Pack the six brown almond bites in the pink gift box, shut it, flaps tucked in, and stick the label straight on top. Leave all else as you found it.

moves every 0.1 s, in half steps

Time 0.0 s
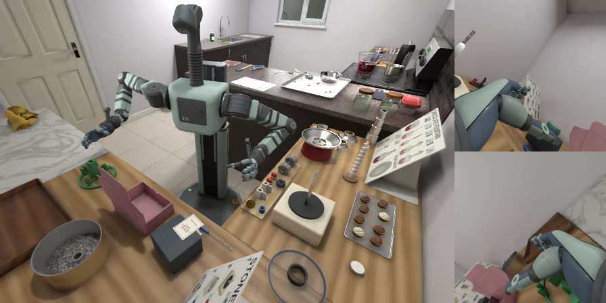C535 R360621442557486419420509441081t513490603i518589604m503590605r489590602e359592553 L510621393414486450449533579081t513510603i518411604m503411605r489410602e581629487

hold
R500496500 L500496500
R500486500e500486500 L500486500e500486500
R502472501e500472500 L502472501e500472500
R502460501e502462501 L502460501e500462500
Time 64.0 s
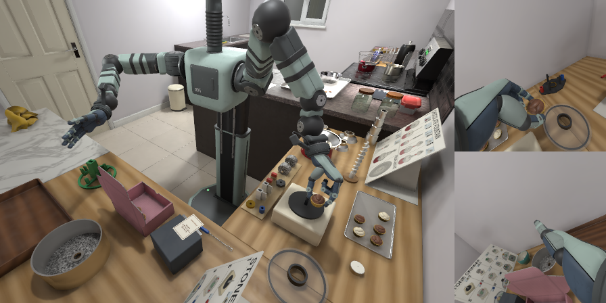C535 R399581391568510427427510433024t547587562i522619583m504628586r485621582e368561510 L558604342466584458428506569018t513482604i512440605m505464558r492465551e527508398

L395514490501518498500
L396518496501518498500
L395520500501516498500
L395518505501516498500
L394518509501518498500
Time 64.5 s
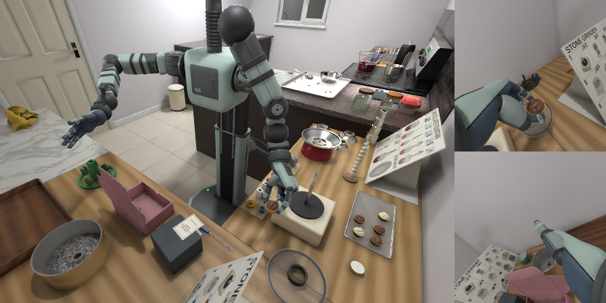C535 R399581391568510427427510433024t547587562i522619583m504628586r485621582e368561510 L529609342462585465440506580018t513482604i512440605m505464558r492465551e506511400

L395518515502518497500
L394518519502516497500e409524539
L396516523501516498500e427518542
L397516529501516498500e460502536
L401516531501516498500e483490527
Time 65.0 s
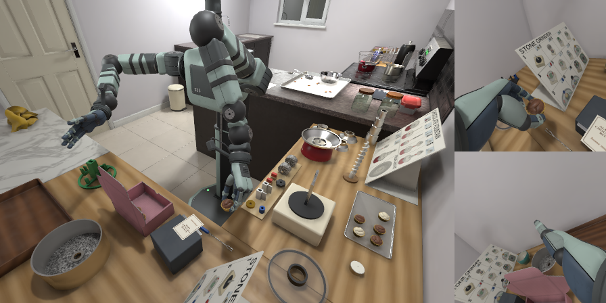C535 R399582392568510427427510433024t547587562i522619583m504628586r485621582e368561510 L500614348460587472453506588018t513482604i512440605m505464558r492465551e488515410

L403514535501516498500e494488520
L403516538501516498500e496492512
L402516539501516498500e497498505
L402518539502518497500e498504496
L402520539502518497500e499512487
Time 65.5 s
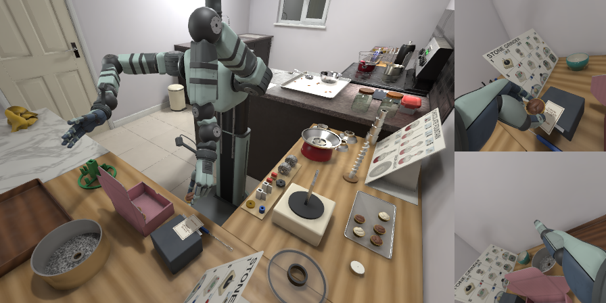C535 R399581392568510427427510433024t547587562i522619583m504628586r485621582e368561510 L473619358458589480468506595018t513482604i512440605m505464558r492465551e486513414

L404522540501516498500e500520478
L405522539501516498500e491526482
L405524539501516498500e483532483
L405526539501516498500e474538492
L405528539502516497500e474542492
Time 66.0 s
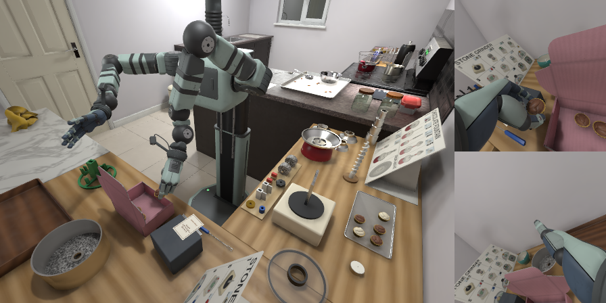C535 R399582392568510427427510433024t547587562i522619583m504628586r485621582e368561510 L446626369458590488483505598018t513482604i512440605m505464558r492465551e483520410

L407530540502516497500e475548487
L408530538501516498500e480556479
L409532537501518498500e478562482
L411530533501516498500e476564488
L413528534501516498500e475566495
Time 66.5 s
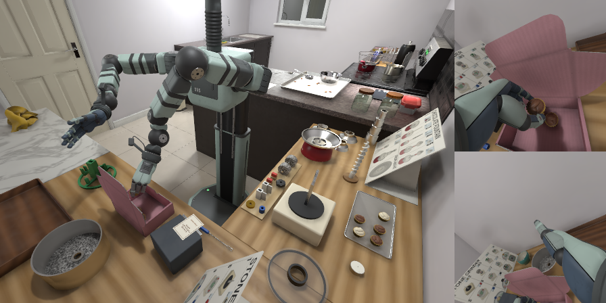C535 R399581391568510427427510433024t547587562i522619583m504628586r485621582e368561510 L420635379459591496498504600018t513482604i512440605m505464558r492465551e476535407

L428526530501514498500e482560495
L448518522501510498500e489548495
L471508514e496532495
L491502506e497518498
L502500501e498508499
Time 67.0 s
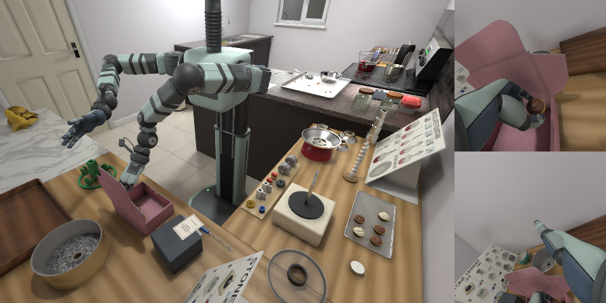C535 R399581392568510427427510433024t547587562i522619583m504628586r485621582e368561510 L409639383460592499505503600018t513482604i512440605m505464558r492465551e473545406

Le500502500
hold
hold
Lt499495499m500499499
L506498499
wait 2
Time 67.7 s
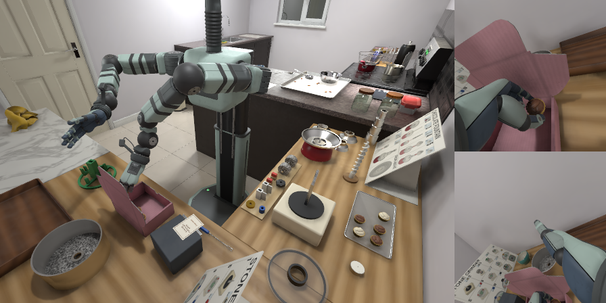C535 R399581392568510427427510433024t547587562i522619583m504628586r485621582e368561510 L410639383460592499505503600018t512483604i512440605m505463557r492465551e474545405

hold
L501518498
L499540494
L497550493e496552495
L497550493e500556493
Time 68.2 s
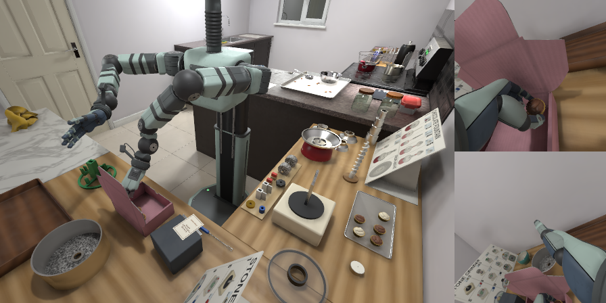C535 R399581392568510427427510433024t547587562i522619583m504628586r485621582e368561510 L409646382460592499505503600018t512483604i512440605m505463557r492465551e473552405

L502546494e501550496
L504538498
L504532501
L503526502
L502514501t501495500
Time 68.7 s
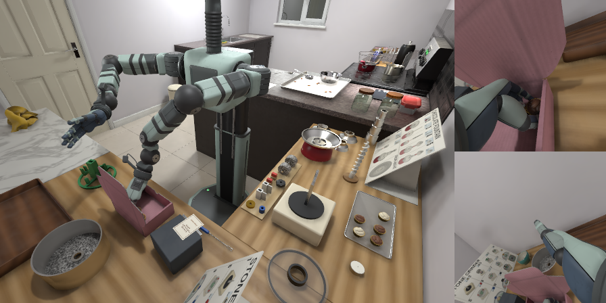C535 R399581392568510427427510433024t547587562i522619583m504628586r485621582e368561510 L409656382460592499505503600018t512483604i512440605m505463557r492465551e472562405

L502504501
hold
hold
Lt501496499i501504499
Lt500499500i500501500
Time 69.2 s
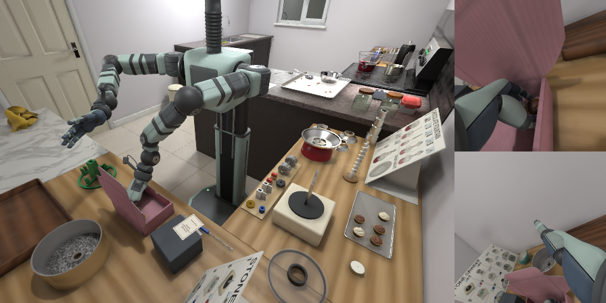C535 R399581392568510427427510433024t547587562i522619583m504628586r485621582e368562510 L409657382460592499505503600019t512483605i512440605m505463557r492465551e472562405

Lt500501500i500499500
hold
Lt500501500i500499500
Lt500501500i500499500
Lt500503500i500497500
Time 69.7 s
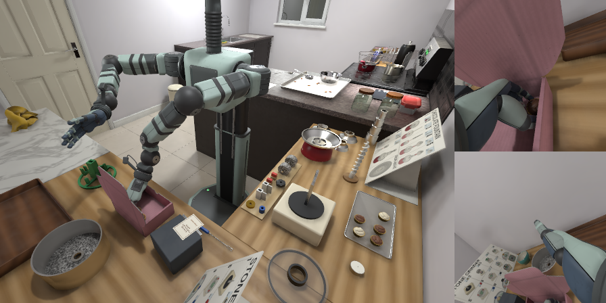C535 R399581392568510427427510433024t547587562i522619583m504628586r485621582e368562510 L409657382460592499505503600021t512484605i512439605m505463557r492465551e472562405

Lt500504500i500495500m500500501r500500501
Li500496500m500501503r500501503
Lt500501500m500501504
L503494499r500501503
L504476501t501500500m500500502
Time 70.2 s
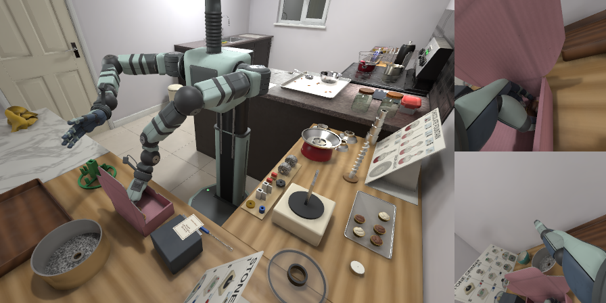C535 R399581392568510427427510433024t547587562i522619583m504628586r485621582e368562510 L409657382460592499505503600026t512488605i512434605m505464561r492466554e472562405

L503452502
L508426503
L518412505
L548424494500494500500
L579444482500488500500
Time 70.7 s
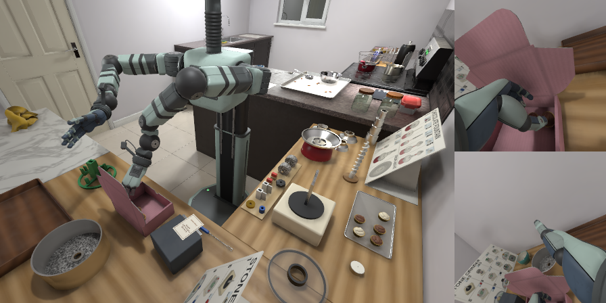C535 R399581392568510428427510433024t547587562i522619583m504628586r485621582e368562510 L413639381460592498503504600026t513488605i512434605m505464562r492466555e477546402

L598464471499484502500
L604480465499484502500
L604486465500484500500
L603486467502482501500
L604486465499482502500
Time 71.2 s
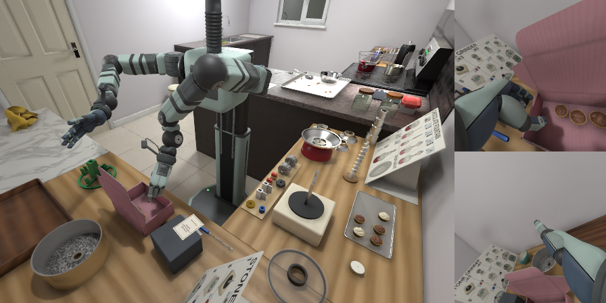C535 R399581391568510428427510433024t547587562i522619583m504628586r485621582e368562510 L437633373460591492489504599026t513488605i512434605m505464562r492466555e492537392

L603486467499484502500
L603484464499484502500e572484470
L602484461499482502500
L602484461500482500500
L601482460500484500500
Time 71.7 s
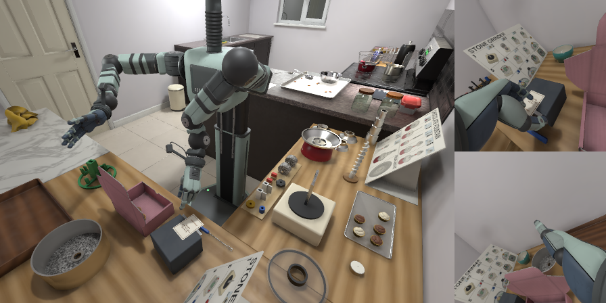C535 R399581391568510428427510433024t547587562i522619583m504628586r485621582e368561510 L467628362460590485472504596026t513488605i512434605m505464562r492466555e511531385

L601480460499484502500
L601480460499482502500
L602478461500482500500e607492501
L602476466500484500500
L604474473499484502500
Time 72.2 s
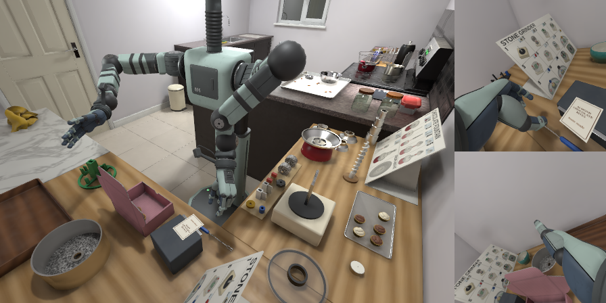C535 R399581391568510428427510433024t547587562i522619583m504628586r485621582e368561510 L494622351462590478457504590026t513488605i512434605m505464562r492466555e540528385

L605474478499482502500
L605472483499482502500
L605472485500482500500e617520549
L604472490500484500500e613530559
L599474491499484502500e577500561
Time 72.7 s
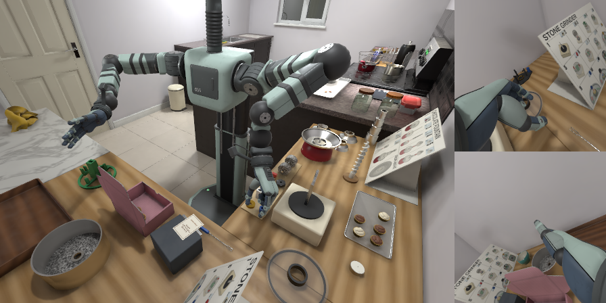C535 R399581391568510428427510433024t547587562i522619583m504628586r485621582e368561510 L520616345465589472444504583026t513488605i512434605m505464562r492466555e573531398

L589474494499486502500e505426552
L587472494498486499500e444380542
L590470497498484499500e426390536
L597470497497484501500e437420532
L605472500499482502500e455446527
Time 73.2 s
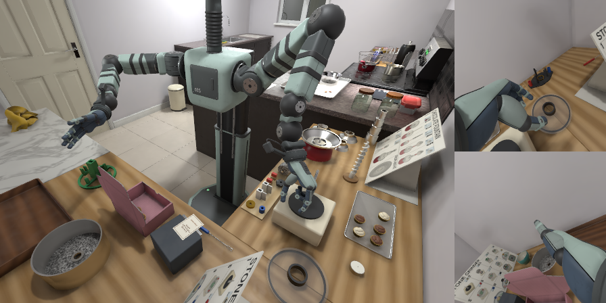C535 R399582391568510427427510433024t547587562i522619583m504628586r485621582e368561510 L547609343468589466432504574026t513488605i512434605m505464562r492466555e564509410

L610480506499482502500e470468518
L611488512499482502500e477482506
L610496518499482502500e475492490
L605504524499480502500e474504477
L600512531499480502500e480516466
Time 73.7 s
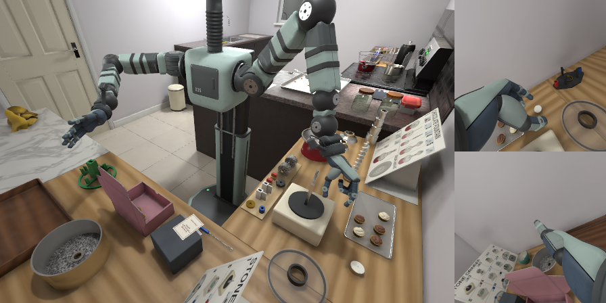C535 R399581391568510427427510433024t547587562i522619583m504628586r485621582e368561510 L577607346473588461420503560026t513488605i512434605m505464562r492466555e557504411

L596522537499480502500e488528458
L592534547499480502500e497540452
L584544554499482502500e508552450
L577552558499482502500e531556466
L572556562499482502500
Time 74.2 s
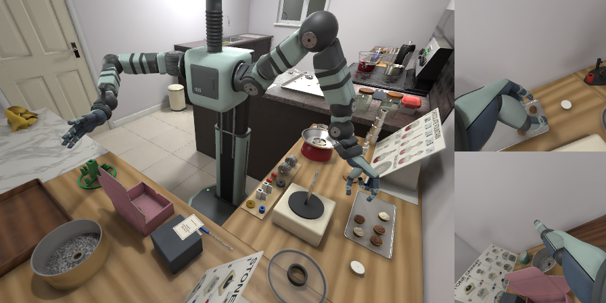C535 R399581391568510427427510433024t547587562i522619583m504628586r485621582e368561510 L599615356479587456411502546026t513488605i512434605m505464562r492466555e559515400

L568560564499484502500
L563562563499484502500
L562564562500482500500
L556566556500482500500
L547572547499484502500
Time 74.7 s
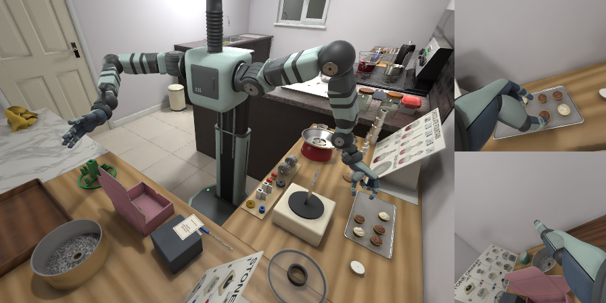C535 R399581391568510427427510433024t547587562i522619583m504628586r485621582e368561509 L619634374486587453405501530026t513488605i512434605m505464562r492466555e576531400

L534570536499486502500
L516556519498488499500e523550502
L503536507e508530496
L498514503500498500500
hold
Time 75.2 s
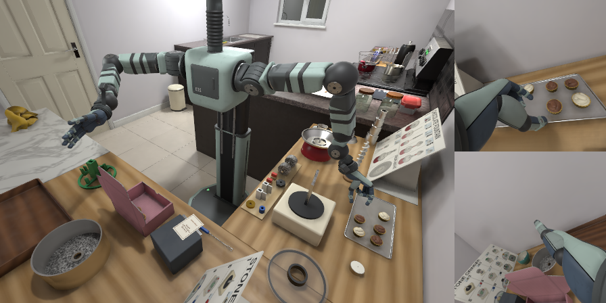C535 R399581391568510427427510433024t547587562i522619583m504628586r485621582e368561509 L623647378489587451402500522026t513488605i512434605m505464562r492466555e582542401

hold
hold
hold
hold
L498498503
hold
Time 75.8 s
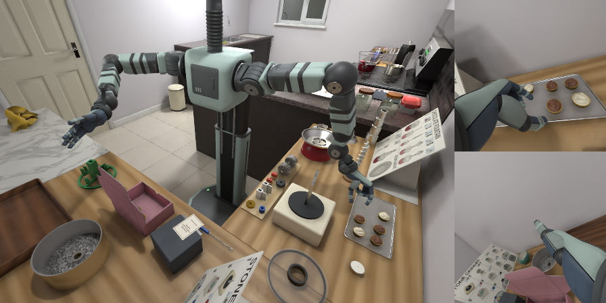C535 R399581391568510428427510433024t547587562i522619583m504628586r485621582e368561509 L623647378489587451402500522026t513488605i512434605m505464562r492466555e582542401

hold
L499498502
hold
L499500502t500501500i500499500
L498508492t500504500i500495500
L500516478
L499522470
L500526468500498500500t500502500
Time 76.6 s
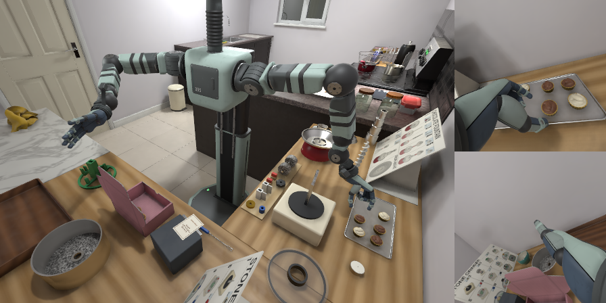C535 R399581391568510428427510433024t547587562i522619583m504628586r485621582e368561509 L623650374489587451402500522032t513491605i512430605m505464562r492466555e583544402

L499528473
L499524480
L498522489
L497518493
L497510498
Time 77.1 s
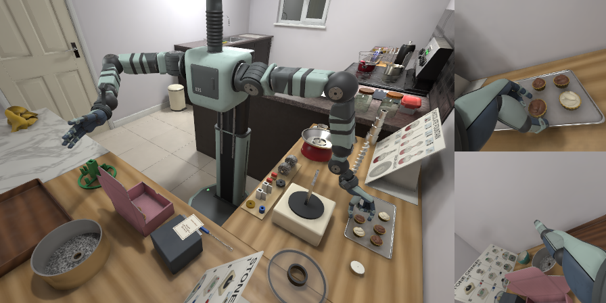C535 R400581391568510428427510433024t547587562i522619583m504628586r485621582e368561509 L622657368490587451402500521033t513492605i512429605m505464562r492466555e586550403

L499502502
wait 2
Lt499499500i500501500
Lt499495500i500505500
hold
Li500505500
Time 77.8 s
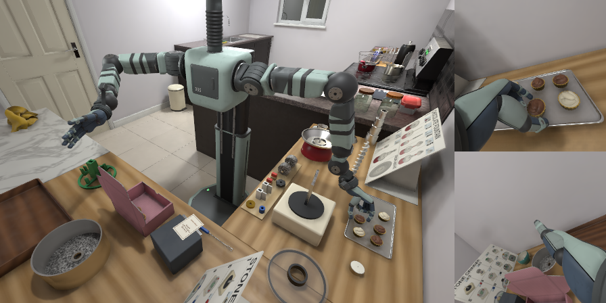C535 R399581391568510427427510433024t547587562i522619583m504628586r485621582e368561509 L622657368489587451402500521029t513490605i512433605m505464562r492466555e586550403

Lt499496500i500505500
Lt499496500i500505500
Lt499496500i500505500
Lt499496500i500505500
Lt500495500i500505500
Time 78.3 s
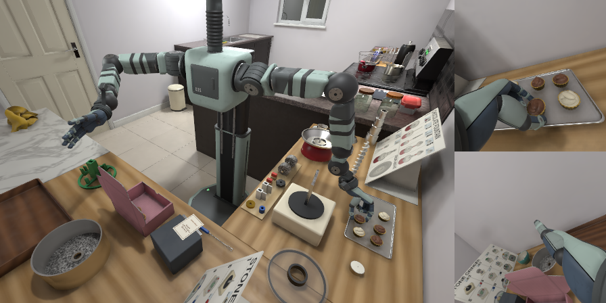C535 R400581391568510428427510433024t547587562i522619583m504628586r485621582e368561509 L622658368489587451402500521022t513486605i512439605m505464562r492466555e586550403

Lt500495500i500506500
Lt500498499i500502499
Lt500496499i501505499m500500499r500500499
L501496503m500500498r500500498
L501476503t501494499i501506499m500500497
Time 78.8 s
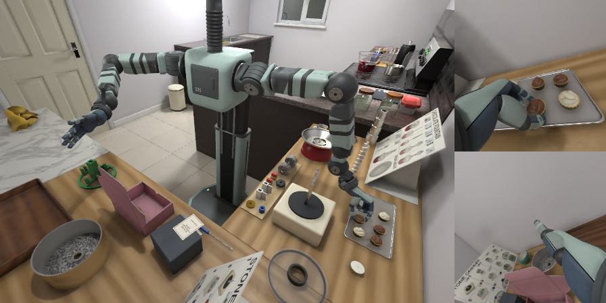C535 R399581391568510427427510433024t547587562i522619583m504628586r485621582e368561509 L622658368490587451402500521019t512484604i513442605m505464561r492466555e586550403

L499450502r500500498
L487424494500504500500
L473408483500508500500t500494499m500500498r500499498
L458406473501512498500e448418488
L446410465502516497500e445420496
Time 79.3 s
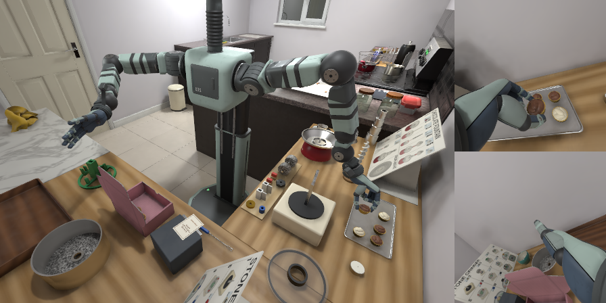C535 R399582391568510427427510433024t547587562i522619583m504628586r485621582e368561509 L617638364488587452404501526018t513484604i513442605m505464558r492466551e575533399

L441416459502518497500e442426499
L436420456502518497500
L432424455502520497500
L428428457503520495500
L420436461503520495500
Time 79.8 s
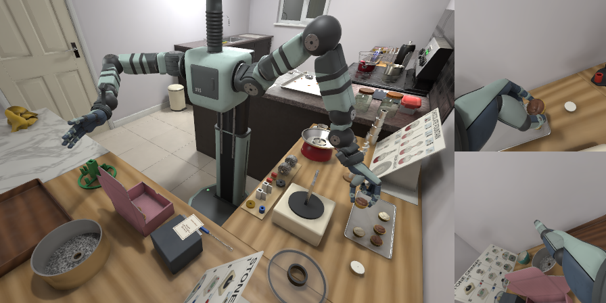C535 R399581391568510427427510433024t547587562i522619583m504628586r485621582e368561509 L599617352483589457410503543018t513484604i513442605m505464557r492465551e558514400

L413444464502522497500
L405454468502522497500
L400464472502522497500
L396478479503522495500
L393488482503520495500
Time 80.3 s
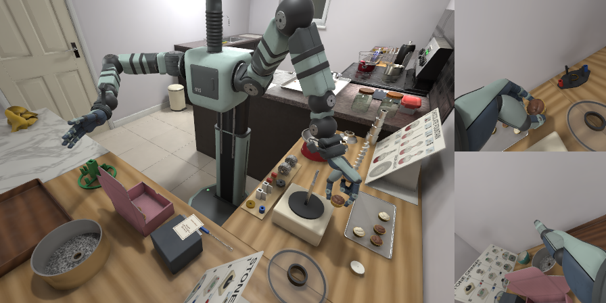C535 R399581391568510427427510433024t547587562i522619583m504628586r485621582e368561510 L573606344479591464421506561018t513484604i513442605m505464557r492465551e540505402

L390496487502520497500
L389504491503520499500
L392510498504520498500
L393514504502520497500
L391514510502520497500
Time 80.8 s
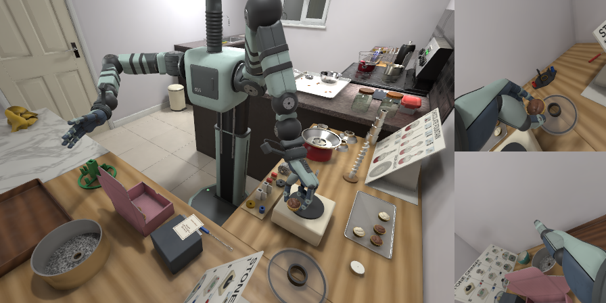C535 R399581391568510427427510433024t547587562i522619583m504628586r485621582e368561510 L543608342476593471434506575018t513483604i513442605m505464557r492465551e521504403

L390514514502520497500
L391516520502520497500
L392518522502520497500
L396520527502520497500
L398520531502520497500
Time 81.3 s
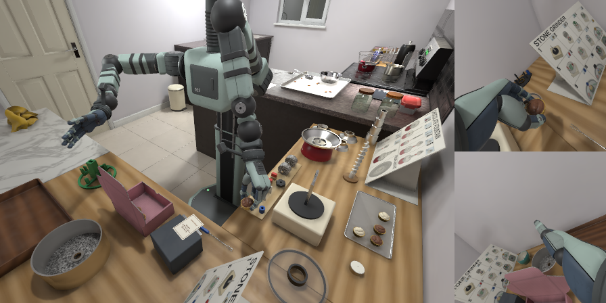C535 R399581391568510427427510433024t547587562i522619583m504628586r485621582e368561510 L513613348474594478449506586018t513483604i513442605m505464557r492465551e500507408

L398520534504520498500
L399522537504518498500e450514526
L401522541502518497500e476510513
L403522545502520497500e493508500
L404522543502520497500e493512493
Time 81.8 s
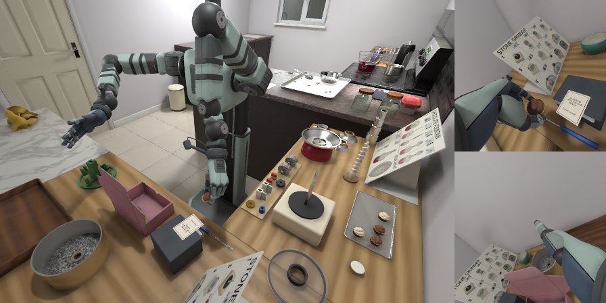C535 R399582392568510427427510433024t547587562i522619583m504628586r485621582e368561510 L486619359475596485466505594018t513483604i513442605m505464557r492465551e489510414

L404524543502518497500e486518493
L403524545504518498500e479524495
L402524546504520498500e477528494
L404524548502520497500e475532490
L405526546502518497500e479540481
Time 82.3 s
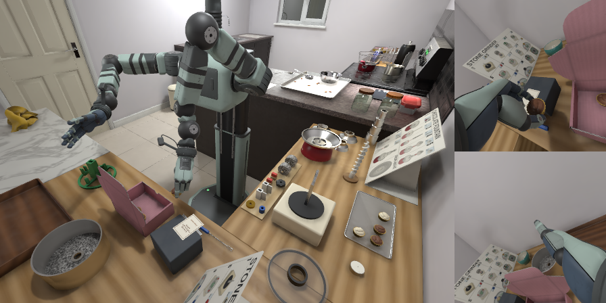C535 R399581392568510427427510433024t547587562i522619583m504628586r485621582e368561510 L459626371476597492484504599018t513483604i513442605m505464557r492465551e484517413

L406526544502518497500e478544482
L408526545502520497500e477550484
L408528548502520497500e475556483
L408528548504518498500e471560489
L412528546504518498500e471564492
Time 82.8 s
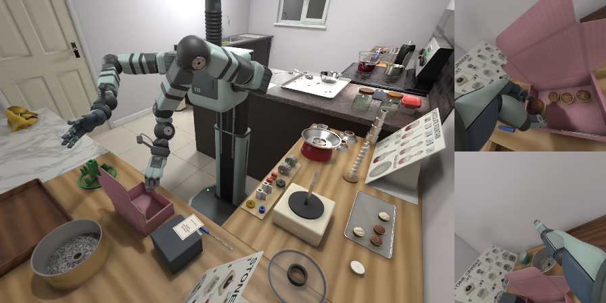C535 R399581392568510427427510433024t547587562i522619583m504628586r485621582e368561510 L432634384479598499501501600018t513483604i513442605m505464557r492465551e477530409

L418526545502518497500e476566493
L437520534501514498500e480562494
L457514524501510498500e487544498
L479506512e493524500
hold
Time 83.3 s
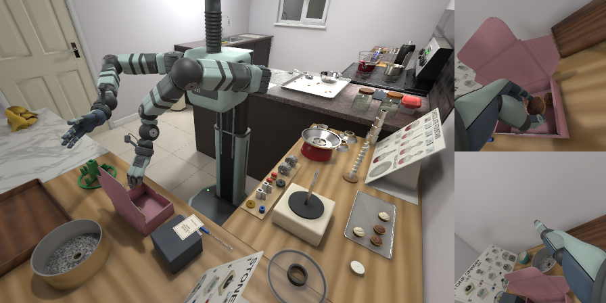C535 R399582392568510427427510433024t547587562i522619583m504628586r485621582e368561510 L417639392481598503513499599018t513483604i513442605m505464557r492465551e472543408

L502498501
hold
L503500499
L501516498
L501536496e497536493
L501548496500502500500e499552487
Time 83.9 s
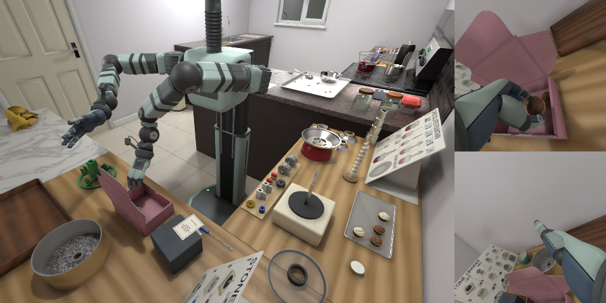C535 R399581392568510427427510433024t547587562i522619583m504628586r485621582e368561510 L416643392481598503513500599018t513483604i513442605m505464557r492465551e472546407

L502552494e500554490
L502546497
L503538499
Re501500498 L503532499e498536499
L503528502e504538491
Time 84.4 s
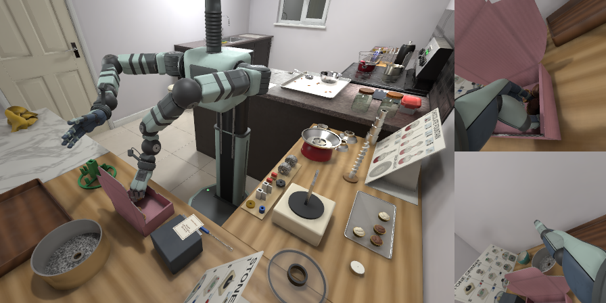C535 R399581392568510427427510433024t547587562i522619583m504628586r485621582e368561510 L416655391481598503514500599018t513483604i513442605m505464557r492465551e471558406

L504516501e503524495
L504506498e502512497
hold
hold
hold
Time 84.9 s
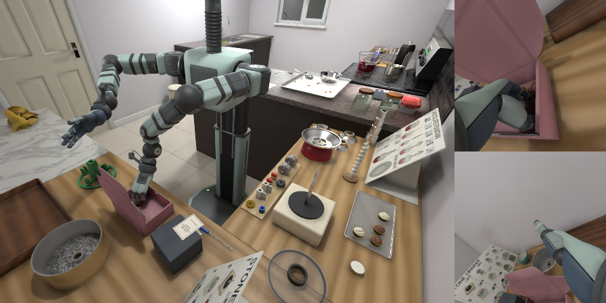C535 R399581392568510427427510433024t547587562i522619583m504628586r485621582e368561510 L416657390481598503514500599018t513483604i513442605m505464557r492465551e472561405

hold
hold
L504498501
hold
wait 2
Lt500497500i500503500
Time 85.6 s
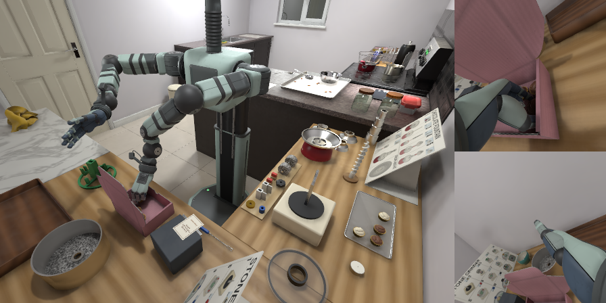C535 R399581392568510427427510433024t547587562i522619583m504628586r485621582e368561510 L416657390481598503514500599018t513483604i513442605m505464557r492465551e472561405

Lt500499500i500501500
Lt500501500i500499500
hold
Lt500501500i500499500
Lt500501500i500499500
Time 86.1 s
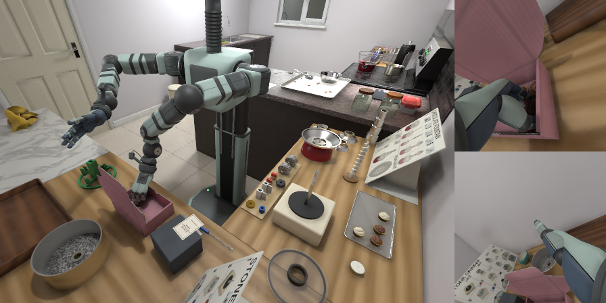C535 R399581392568510427427510433024t547587562i522619583m504628586r485621582e368561510 L416657390481598503514500599021t512485604i513440606m505464557r492465551e472561405

Lt500505500i500496500
Lt500504500i500494500m500500502r500500502
Lm500500504r500501503
Lt500501500r500501503
Lt500499500m500500503r500500502
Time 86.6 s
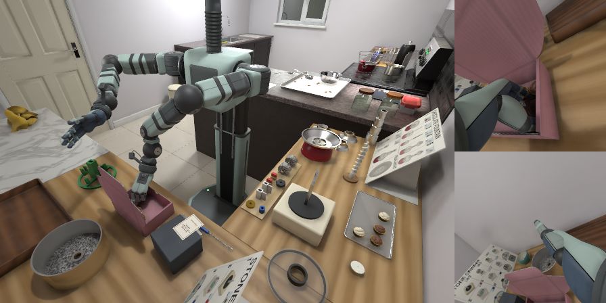C535 R399581392568510427427510433024t547587562i522619583m504628586r485621582e368561510 L416657390481598503514500599028t512489604i513434606m505464561r492466554e472561405

hold
L503488499r500500501
L504466501
L506440502
L511418505
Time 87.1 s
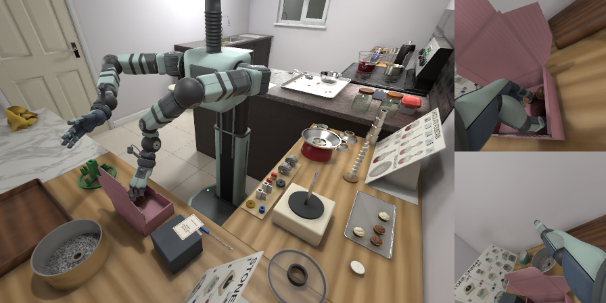C535 R399581392568510428427510433024t547587562i522619583m504628586r485621582e368561510 L417648391481598503514500599027t512488604i513434606m505464562r492466555e473555404

L528412498499498502500
L560426481499492502500
L583446465499488502500
L594462453499488504500
L597472448499486504500
